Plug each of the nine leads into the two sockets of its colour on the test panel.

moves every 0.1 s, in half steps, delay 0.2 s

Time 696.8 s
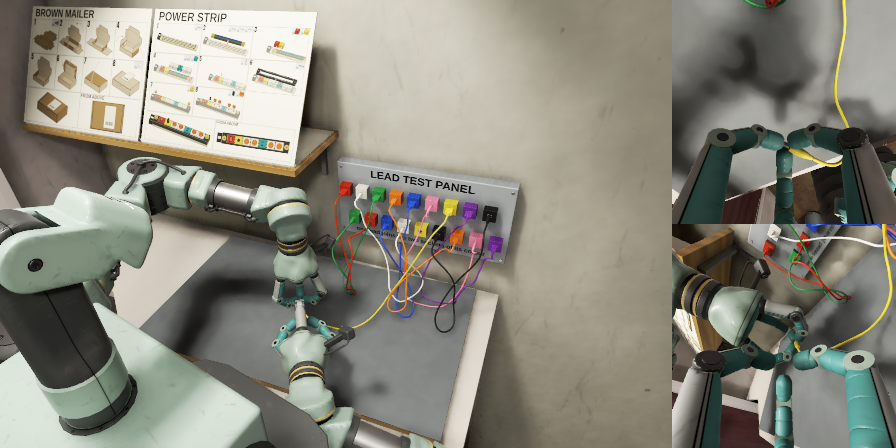C534 R474662408488509599501600491022t500482632i516510632m484510632e544671321 L472672429500600503592501461007t500513632i508496631m489494632e404601437

hold
hold
hold
R502502509499498494500
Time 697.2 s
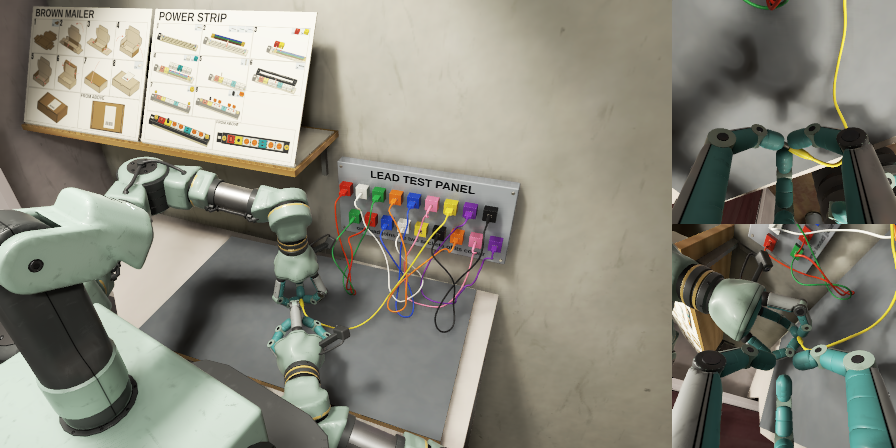C534 R473662408487509599501600491022t500482632i516510632m484510632e543672323 L473672429500600503592501461007t500513632i508496631m489494632e404601437

R503506523497498485500
R507512543495496476500
R506516555493494470500e517444551
R505518559494494474500
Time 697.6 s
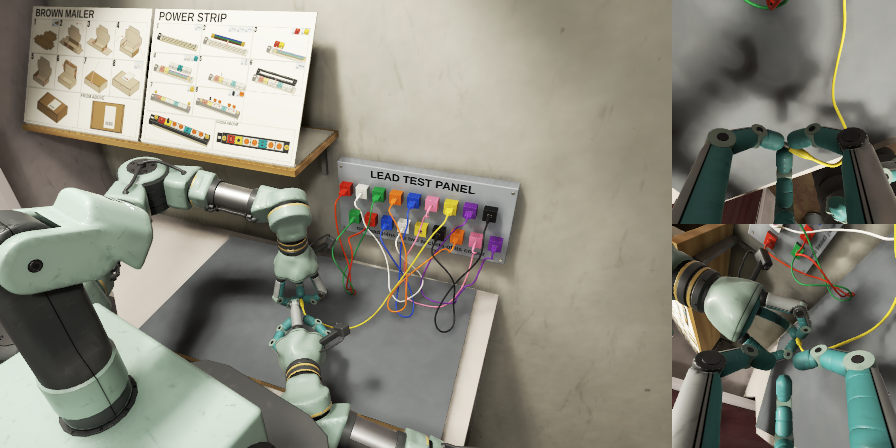C534 R473663410487510599505599490022t500482632i516510632m484510632e543670324 L473672429500600503592501461007t500513632i508496631m489494632e404601437

R504520552496496483500
R501518541498498491500
R499516531
R497514524
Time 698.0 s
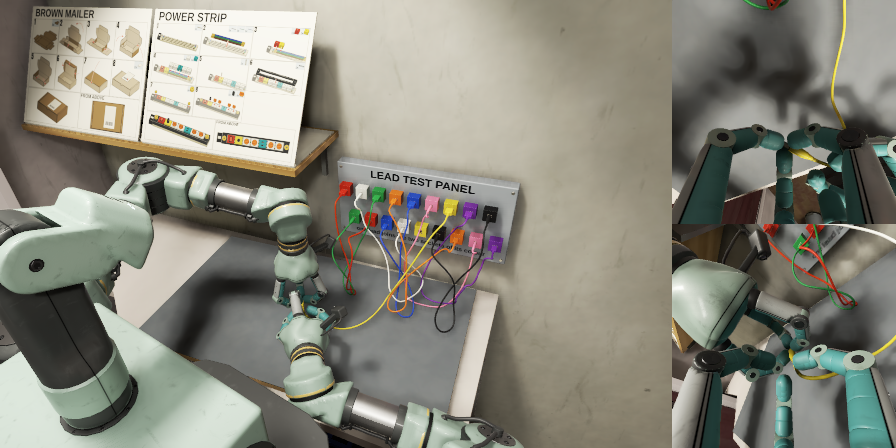C534 R474666419486515598518597488022t500482632i516510632m484510632e545663331 L473672429500600503592501461007t500513632i508496631m489494632e404601437

R497512520
R498508516
R499506512 Lt500496498i498501499
hold
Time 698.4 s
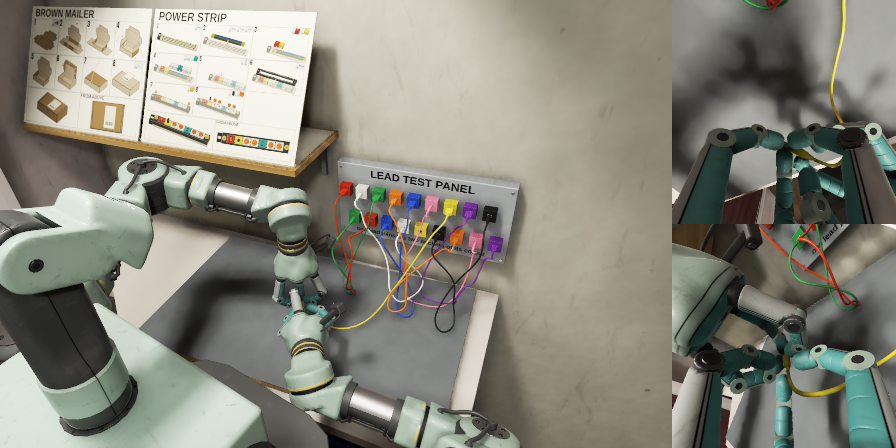C534 R473669424486516598519597487022t500482632i516510632m484510632e544662333 L473672429500600503592501461007t500513632i508496631m489494632e404601437

hold
hold
Rt500503500i497498500m503498500
Rt500504500i496497500m504498500
Rt500504500m504498500
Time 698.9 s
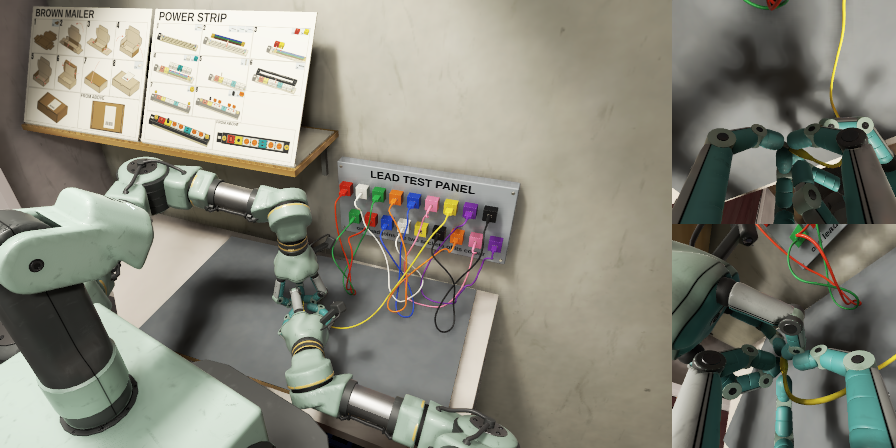C534 R473670425486516598519597487022t500482632i516510632m484510632e543662334 L473672429500600503592501461007t500513632i508496632m490494632e404601437

Rt500504500i496497500m504497500
Rt500504500i496497500m504497500
Rt500504500i496497500m504497500
Rt500499500i499500500m501500500
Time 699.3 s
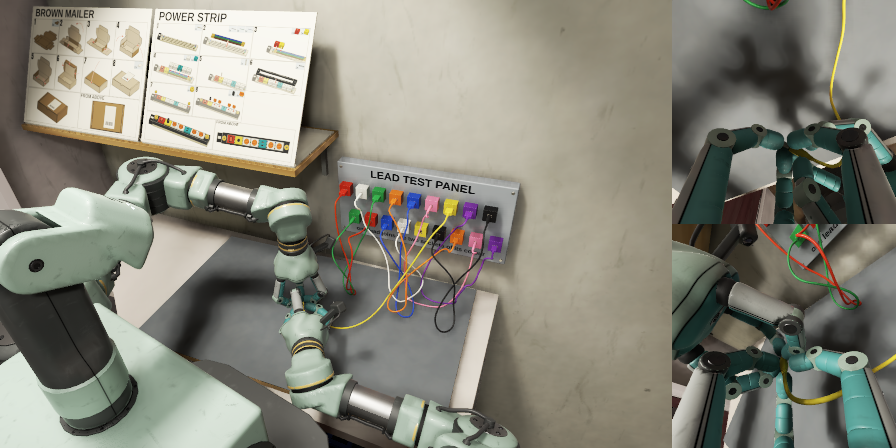C534 R473670425486516598519597487012t500486632i512507632m488507633e543662334 L473672429500600503592501461007t500513632i508496632m490494632e404601437

Rt500505496i493496494m508496494
Rt500511492i485491487m515491487
Rt500514489i481489482m519489482
Ri482490483
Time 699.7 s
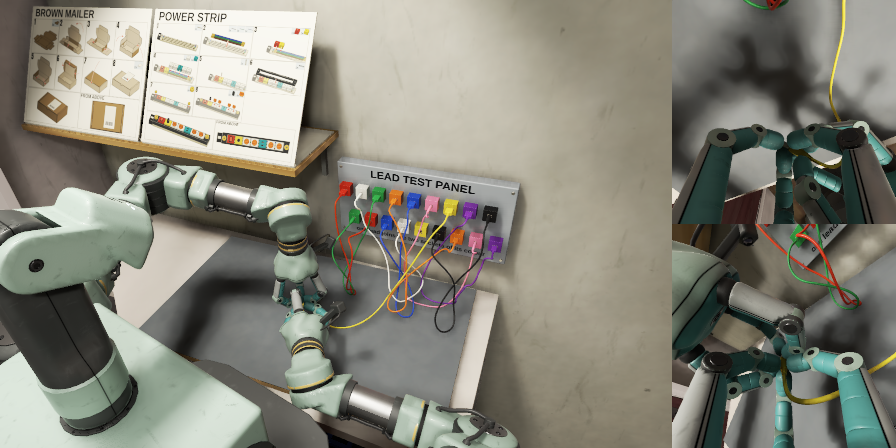C534 R473670425486516598519597487008t500488632i510506633m490506633e543662334 L472672429500600503592501461007t500512632i508496632m490494632e404601437

hold
hold
Lt500496497m505504496
hold
R501498496
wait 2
Lt500498498i499501499m502502498
Lt500499500i499500500m501500500
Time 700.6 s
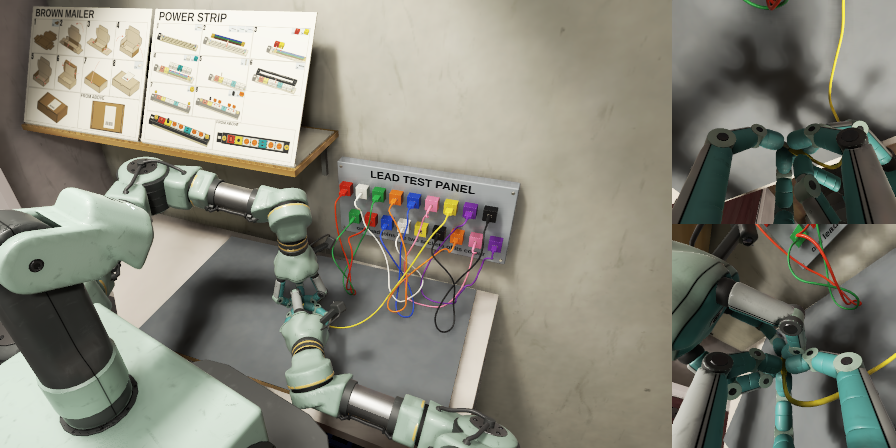C534 R473670425486516598519597487006t500489631i509505632m490506632e543662334 L473672429500600503592501461007t500513631i509496632m490494631e404601437

Lt500501500i501499500m499499500
Lt500503500i503498500m498499500
R501496496 Lt500504500i504498500m496498500
Lt500505500i507496500m495498500
Lt500503500
Li504497501m498499501
Lt500500501m499499501
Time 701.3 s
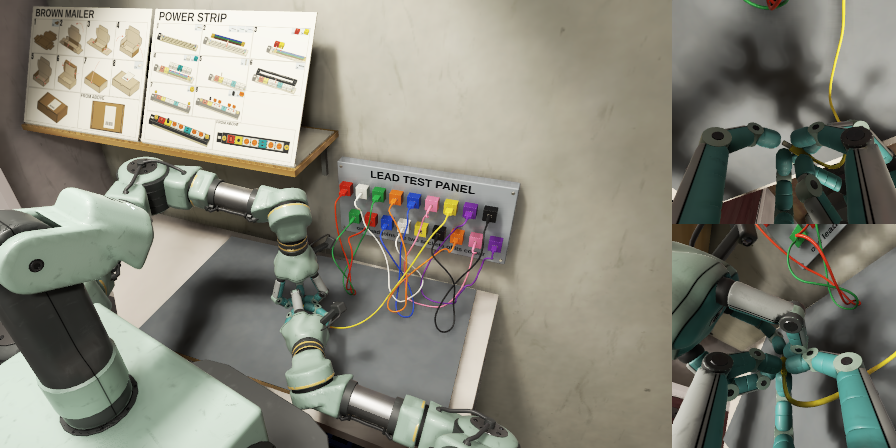C534 R473670425486516598519597487006t500489631i509506632m490506632e543662334 L472672429500600503592501461016t500517632i513493632m486492632e404601437

hold
L500494500
L500490502
L494482509
L486476517
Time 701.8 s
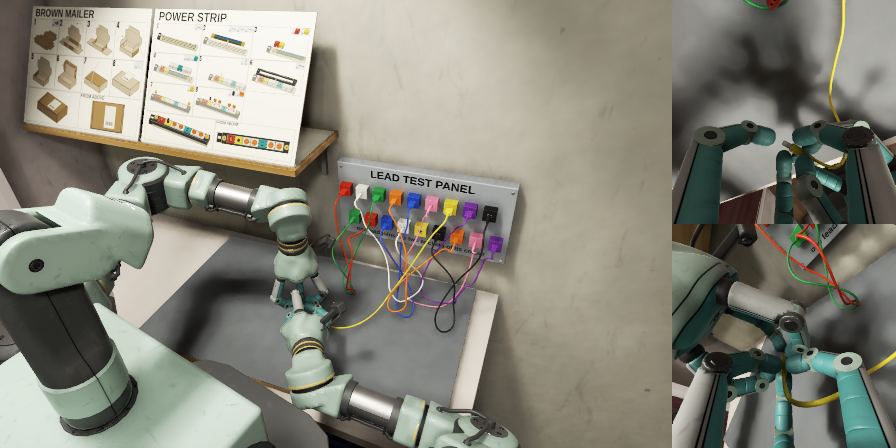C534 R473670425486516598519597487006t500489631i509506632m490506632e543662334 L473672429500600503592501461022t500519633i516491633m484491633e404601437

R507496497500502500500 L467470525
R519492498502508500500 L444472530
R544484498505516503500 L419472533498500501500
R573476496506526508500 L398472532
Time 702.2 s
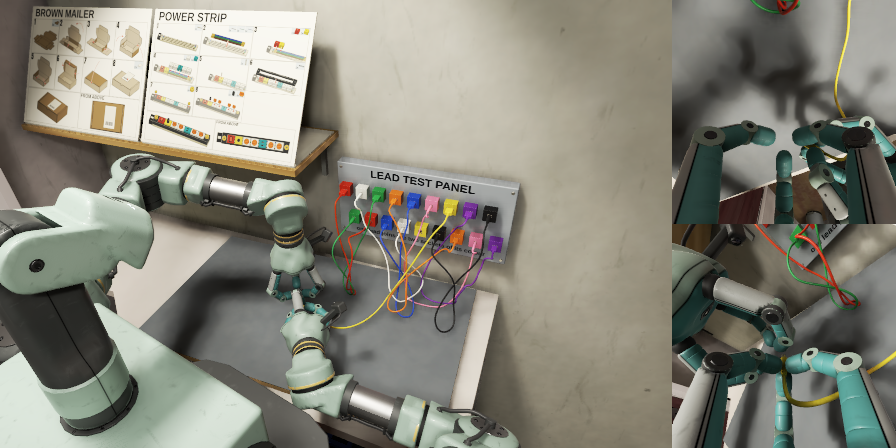C534 R474670425486516598519597487006t500489631i509506632m490506632e543662334 L470668432500600503592501461022t500519633i516491633m484491633e401599437

R597468496510534510500 L398474526496500501500
R614464496512542511500 L412478519494500501500
R622462497514544511500 L438484510
R626462496514546511500t500513490i483490484m519489481 L466490504t500501500
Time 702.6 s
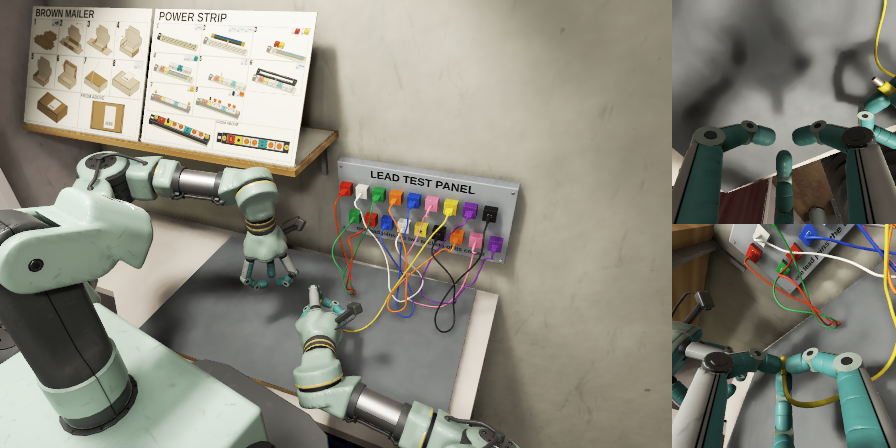C534 R483667425497513599515598488006t500489631i509506632m490506632e545664330 L457665437500600502592501461022t500519633i516491633m484491633e387597436

R628460497516544510500
R628462497517544508500e507508479 L496496499
R623462502517542508500e505502489
R615466510515540508500
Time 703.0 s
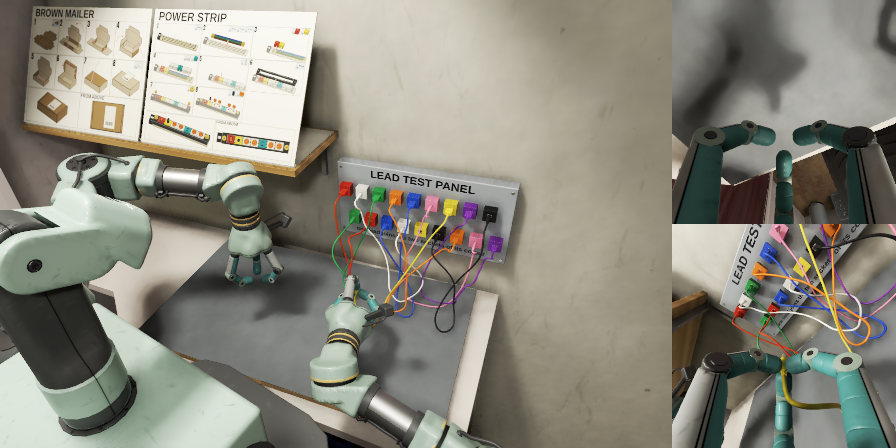C534 R506660425523505597506600494006t500489631i509506632m490506632e546667324 L449663439500600500592500461022t500519633i516491633m484491633e379596435

R603472526511532505500
R584482546508522502500
R569490565504512501500
R556496579
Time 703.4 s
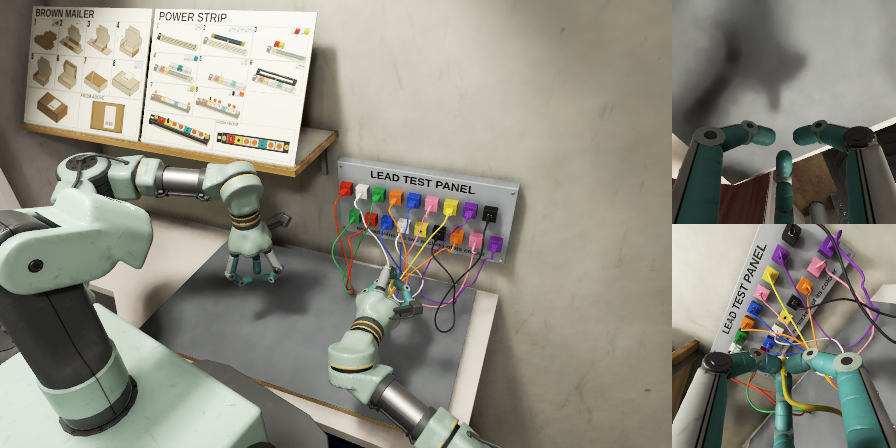C534 R523656427541500591502600500006t500489631i509506632m490506632e547668323 L449663439500600500592500461022t500520633i516491633m484491633e379596435

R549498583
R541498579
R535498570
R529498560
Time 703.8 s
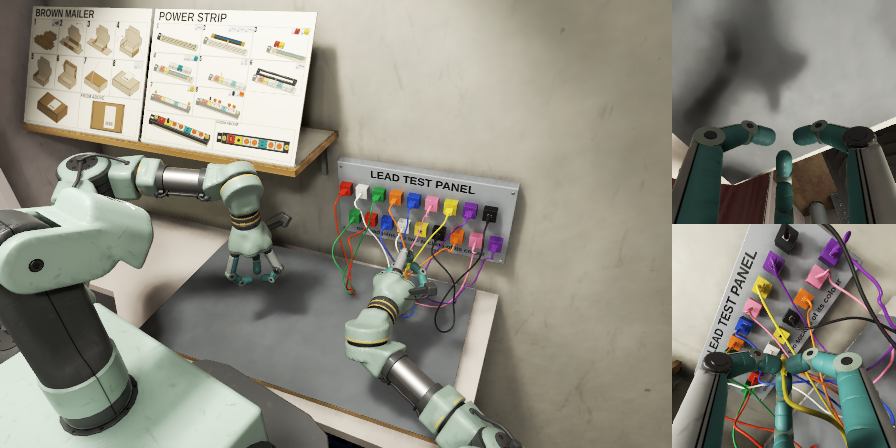C534 R534655440546498589501600501006t500489631i509506632m490506632e547663329 L449663439500600500592500461022t500520633i516491633m484491633e379596435

R524498549
R516496539t500514490i481489483m520489482e491478531
R508496528e492480527
R497494520
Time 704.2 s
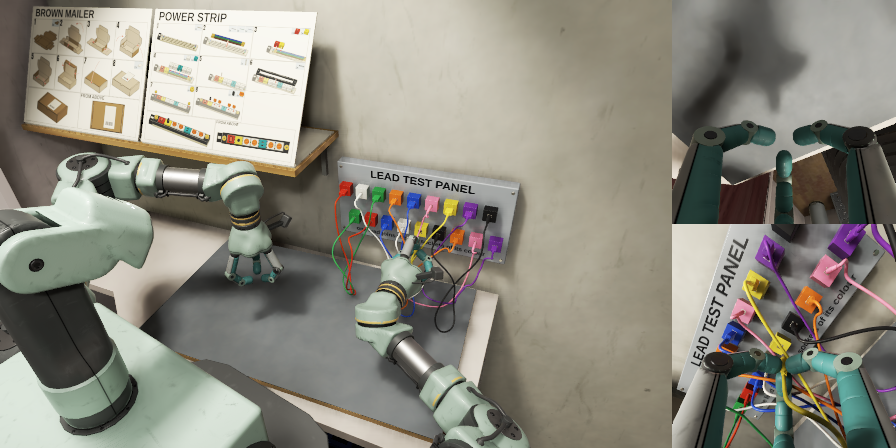C534 R538656450545498589501600501006t500489631i509506632m490506632e545659335 L449663439500600500592500461022t500520633i516491633m484491633e379596435

R493494513
R494496509
R495496505
R498496501
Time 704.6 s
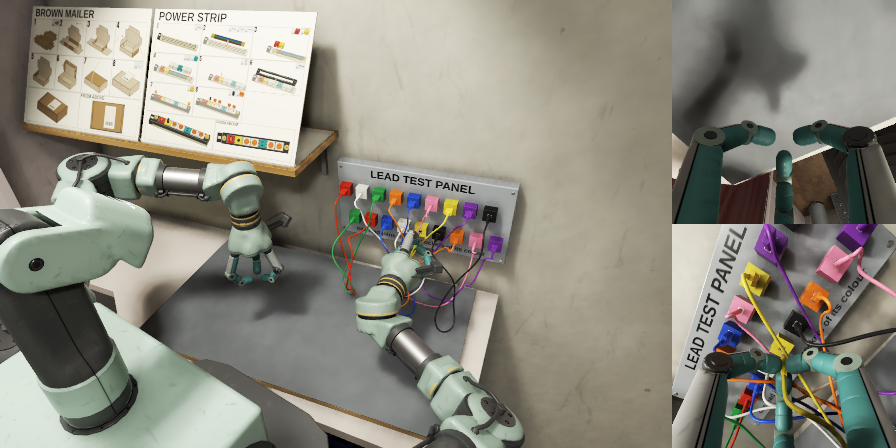C534 R538655454545498589501600501006t500489632i509506632m490506632e544656338 L449663439500600500592500461022t500520633i516491633m484491633e379596435

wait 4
L501496496
hold
hold
R502496500
R504496507
R507496514
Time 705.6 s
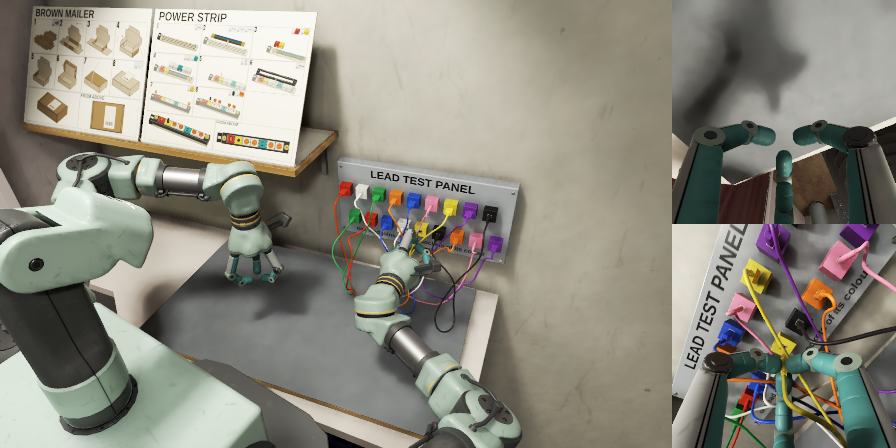C534 R538655455545498589501600501006t500489632i509506632m490506632e544656339 L449663439500600500592500461022t500520633i516491633m484491633e379596435

R510496521500500502500
R510496519
R509498516 L501498496
R506498510
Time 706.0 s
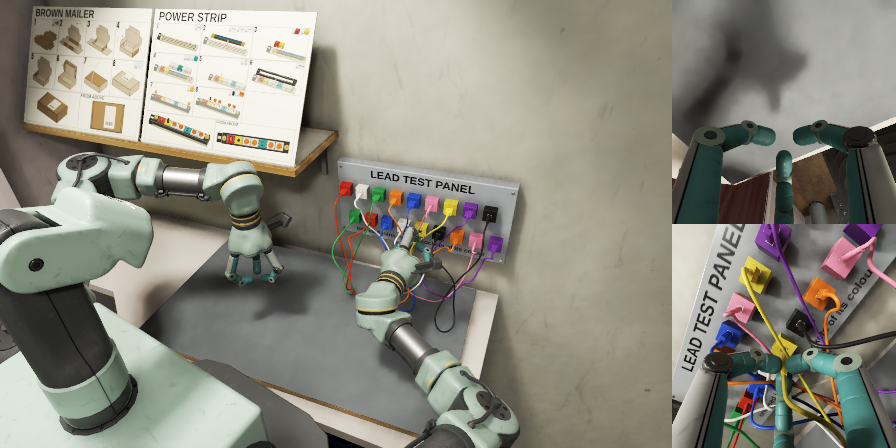C534 R539655457545498589501600501006t500489632i509506632m490506632e543655341 L449663439500600500592500461022t500520633i516491633m484491633e379596435

hold
hold
hold
hold
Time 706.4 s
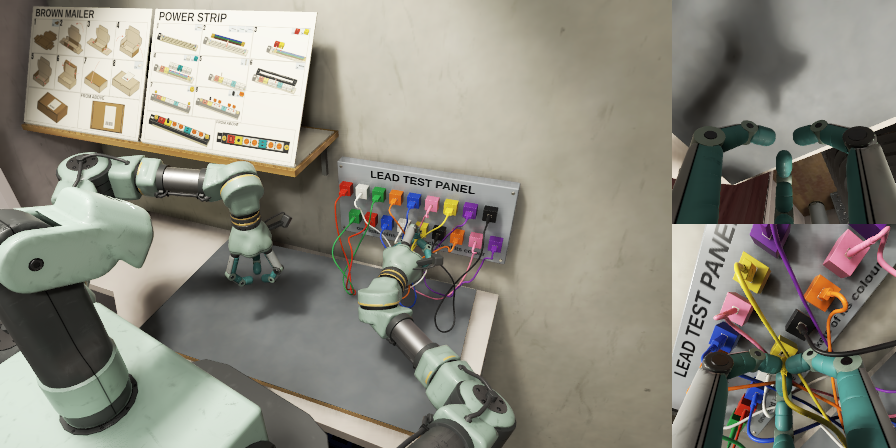C534 R540655459545499589501600501006t500489632i509506632m490506632e542654342 L449663439500600500592500461022t500520633i516491633m484491633e379596435

R502496499
R504496501
R505496505
R506496510
R509496516
R512496519
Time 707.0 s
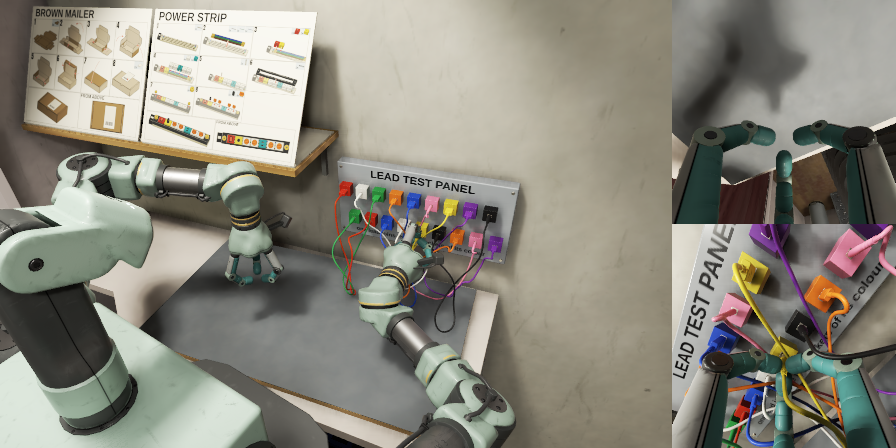C534 R540655460545499589501600501006t500489632i509506632m490506632e542654343 L449663439500600500592500461022t500520633i516491633m484491633e379596435

R513498524
R515496524
R515498522
hold
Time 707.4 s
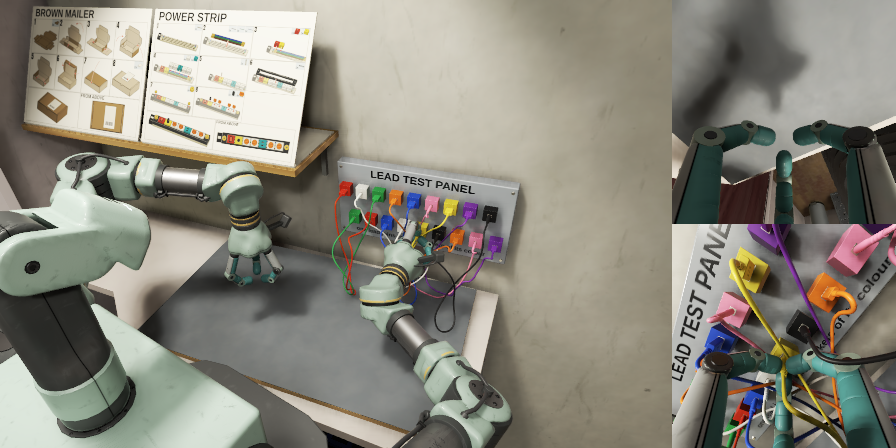C534 R541655462545499589500600501006t500489631i509506631m490506632e541653344 L449663438500600500592500461022t500520633i516491633m484491633e379596435

R510498510
R508498508
R507498506
R504498501
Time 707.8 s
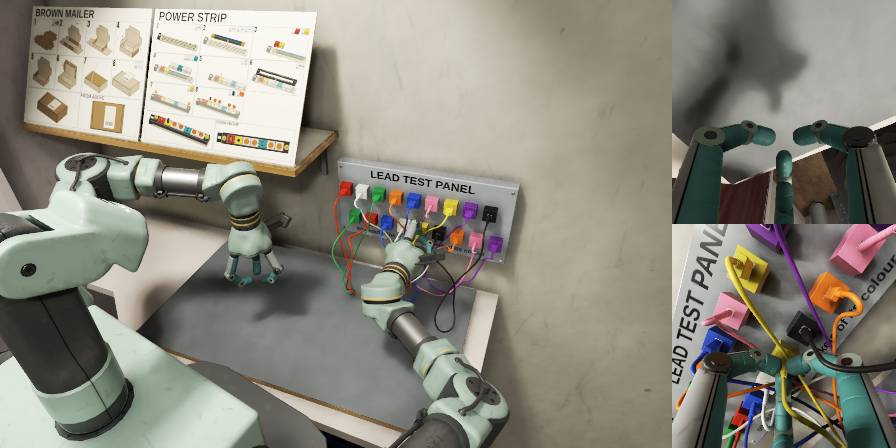C534 R541655463545499589501600501006t500489631i509506631m490505631e540652345 L449663438500600500592500461022t500520633i516491633m484491633e379596435

hold
R504498501
hold
hold
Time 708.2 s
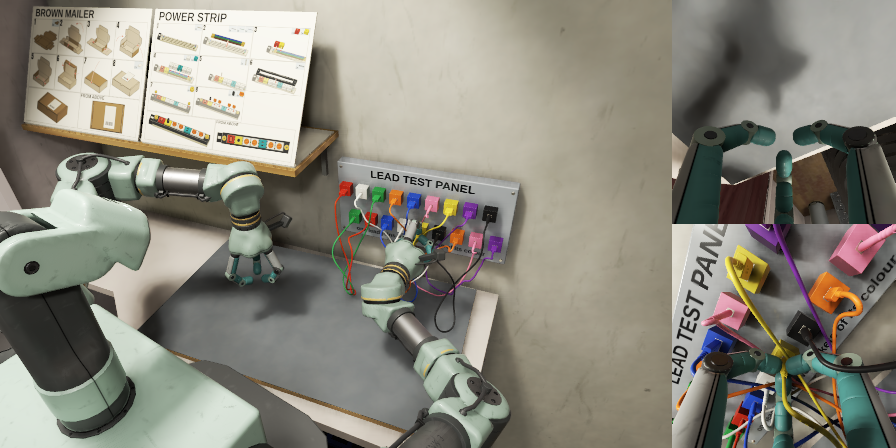C534 R541655463545499589500600501006t500489631i509506631m490505632e541652345 L449663439500600500592500461022t500520633i516491633m484491633e379596435

hold
R504498501t500513491i484489486m518490485 Lt500508500i507496500m493496500
Rt500505496i492494493m510495493 Lt500514502i515492504m485491504
Rt500496500i503500499m499501499 Lt500516506i515491507m485491507
R502498499t500493501i507503501m495504501 Lt500510505
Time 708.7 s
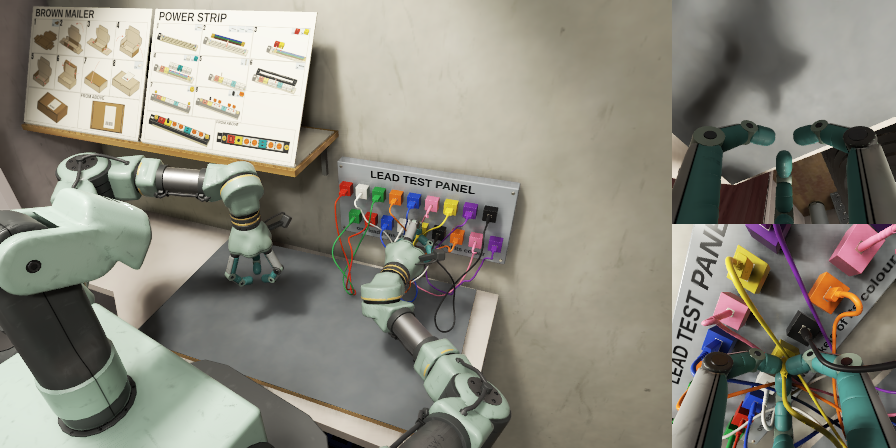C534 R541655463545499589500600501006t500489631i508506631m490505632e541653345 L449663439500600500592500461023t500520633i517490633m483491633e379596435

R499496496t500493502i508504502m494505501
R494492490m494505502
R487488478t500499500i502501501
R479484468m497502501
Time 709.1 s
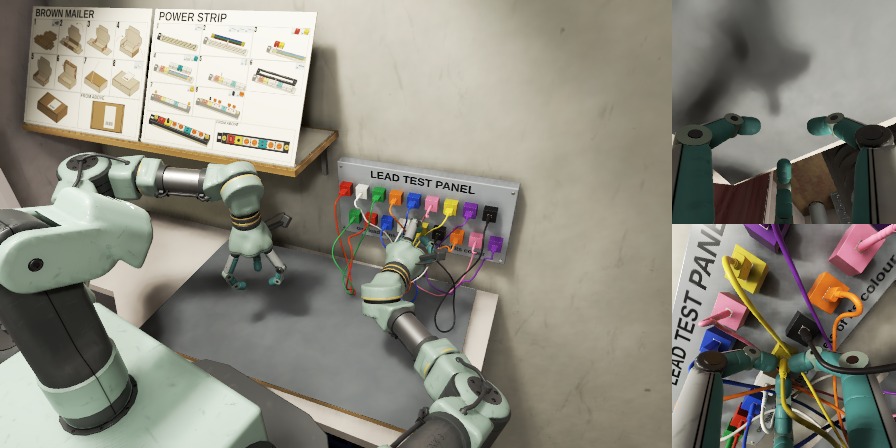C534 R542655463545499589500600501014t500484632i512507631m487507631e541652345 L449663439500600500592500461057t500537638i532482639m468482639e379596435

R469484456t500501500
R462484442 Lt500501501
R454482424500498500500m500499500
R450482404e521530454
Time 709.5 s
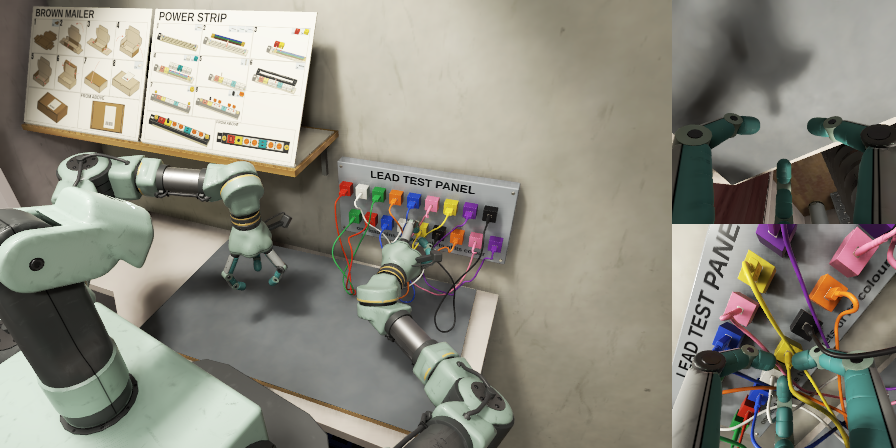C534 R539654460545499589501600501022t500482632i516509632m483511633e542654343 L449663439500600500592500461059t500537639i533481640m468481640e379596435

R448480389500496500500m501499500
R446480379500496502500t500495500i504502500m498501500
R449478375500496502500t500486501i511507500m490506500
R451476374t500483505i516510507m485509507
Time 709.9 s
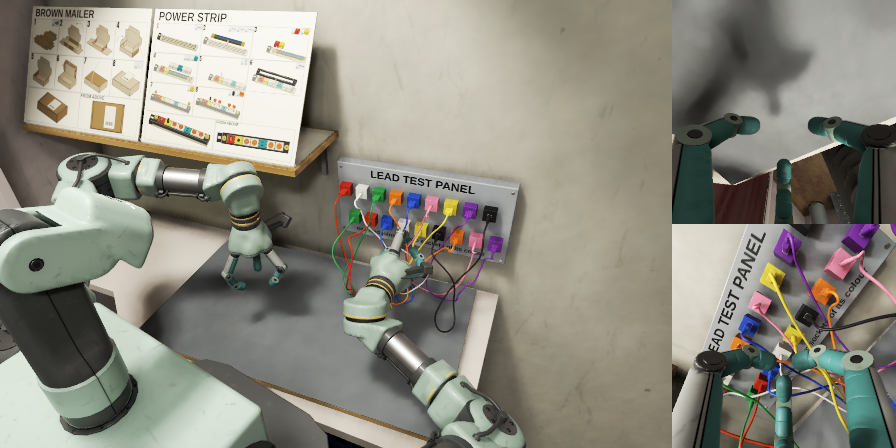C534 R532652448544499590500600501022t500482632i516509633m482510633e545659335 L449663439500600500592500461059t500538640i533481640m468481640e379596435

R457474377500498500500t500486507
R459474384t500492505i508504505
R471478405
R477482429
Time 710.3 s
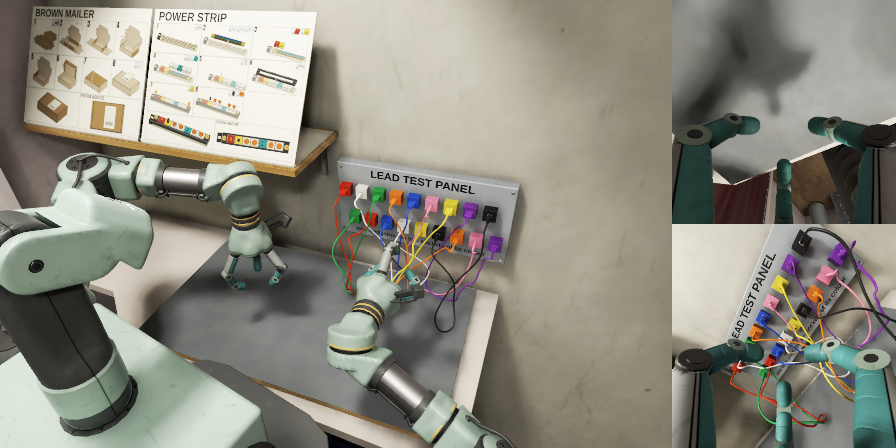C534 R523648427542500591500600500054t500465637i530518638m470518638e546666326 L449663439500600500592500461059t500538640i533481640m468481640e379596435

R487488458
hold
hold
hold
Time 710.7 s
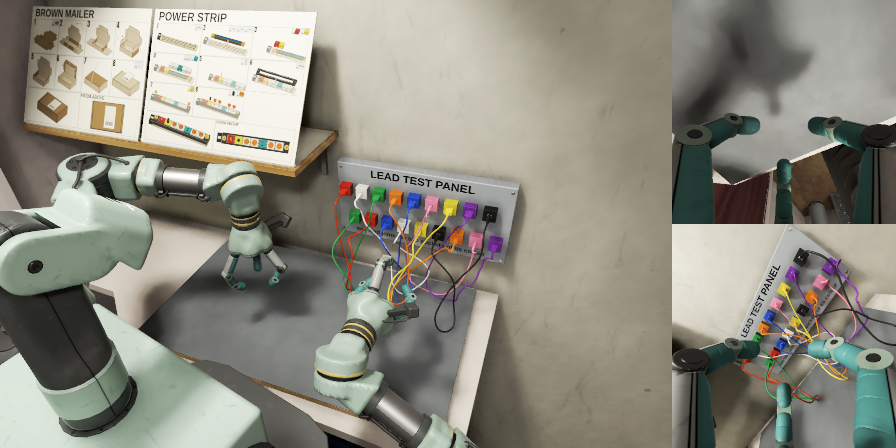C534 R519645414542500591500600500059t500462640i533519639m468519640e546670321 L449663439500600500592500461059t500538640i533481640m468481640e379596435

hold
hold
R501498496
hold
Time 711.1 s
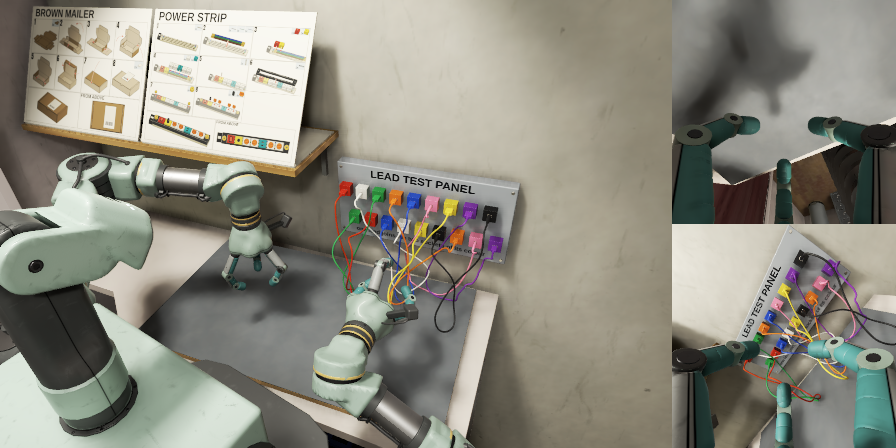C534 R519645413542500591500600500060t500462639i533519639m468519640e545671320 L449663439500600500592500461059t500538640i533481640m468481640e379596435

hold
hold
hold
hold
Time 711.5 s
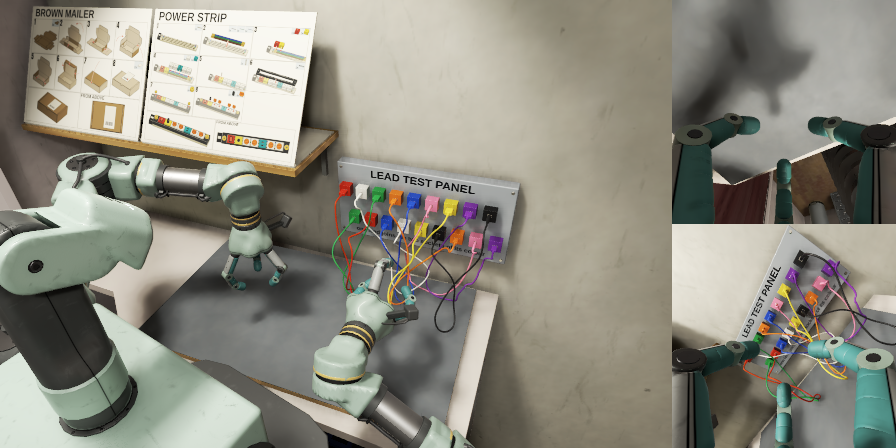C534 R519645413542500591500600500060t500462639i533519639m468519640e545671320 L449663439500600500592500461059t500538640i533481640m468481640e379596435

done
